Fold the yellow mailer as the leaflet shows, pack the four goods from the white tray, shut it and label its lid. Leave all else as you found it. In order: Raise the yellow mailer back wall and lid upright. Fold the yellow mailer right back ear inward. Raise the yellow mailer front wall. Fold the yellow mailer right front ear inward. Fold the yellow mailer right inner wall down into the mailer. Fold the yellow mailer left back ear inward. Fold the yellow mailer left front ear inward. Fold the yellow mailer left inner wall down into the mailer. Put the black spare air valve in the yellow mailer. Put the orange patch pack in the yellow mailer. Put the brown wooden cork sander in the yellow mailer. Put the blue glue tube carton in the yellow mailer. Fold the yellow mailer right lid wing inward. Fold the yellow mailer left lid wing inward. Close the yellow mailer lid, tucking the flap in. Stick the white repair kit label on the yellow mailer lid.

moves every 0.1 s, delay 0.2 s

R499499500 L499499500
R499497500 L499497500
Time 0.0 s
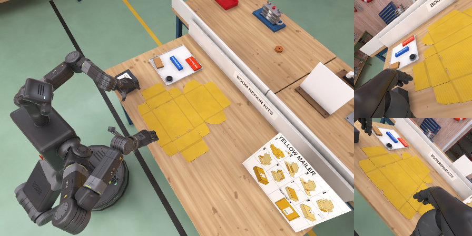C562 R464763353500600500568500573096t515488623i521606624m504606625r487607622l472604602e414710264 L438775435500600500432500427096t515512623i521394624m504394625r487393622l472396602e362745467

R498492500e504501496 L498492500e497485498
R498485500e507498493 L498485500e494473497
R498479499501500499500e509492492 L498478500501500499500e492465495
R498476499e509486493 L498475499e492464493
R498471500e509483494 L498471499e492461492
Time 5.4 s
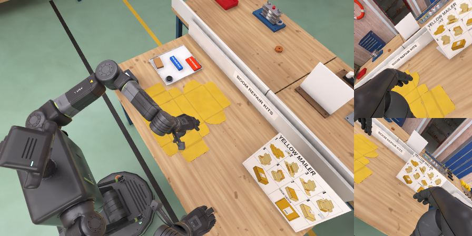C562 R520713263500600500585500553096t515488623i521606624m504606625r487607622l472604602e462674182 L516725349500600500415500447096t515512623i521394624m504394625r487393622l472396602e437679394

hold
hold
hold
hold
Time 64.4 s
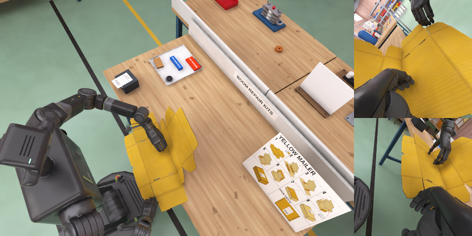C562 R471816280507600505505495600046t515516624i521577625m504577625r488578622l473580609e448741185 L477809370517599503448506585078t514500625i521406626m504407625r487406622l472405607e385752411

R516500501500496500500 Lt503502500
R515500501500496500500 Lt503500500
R515500502500496500500
R516499502500495500500 Lt503498500
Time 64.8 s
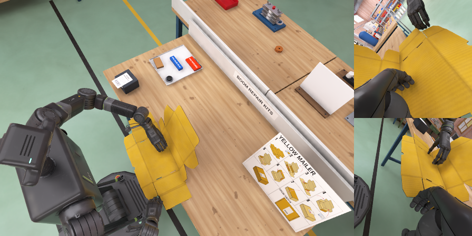C562 R478816280507600505499495600046t515516624i521577625m504577625r488578622l473580609e457738186 L477809370517598502448507585082t514503624i521406626m504407625r487406622l472405607e385752411

R516499502500495500500
R516499503500496500500 Lt503497501
R516500503500496500500l499500499 Lt503496501
R516500503500496500500
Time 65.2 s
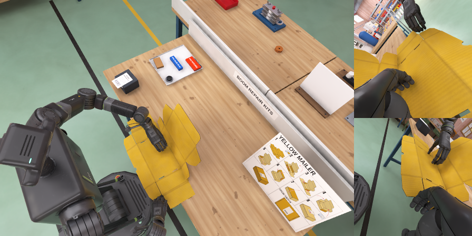C562 R484816280507600506492495600046t515516624i521577625m504577625r488578622l473580610e464736188 L477809370517598502448507585081t515503624i521406626m504407625r487406622l472405607e385752411

R515500503500495500500 Lt503496501
R514499503500496500500l499501500 Lt503496501
R508499502 Lt503495501
R503499501
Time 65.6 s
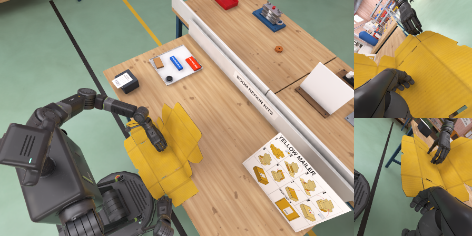C562 R490816281507600506486495599046t515516624i521577625m504577625r488578622l473579609e468736190 L477809370517598502448507585080t515501624i521406626m504407625r487406622l472405607e385752411

hold
hold
Lt503495500
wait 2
R499499500
Lt502495501
hold
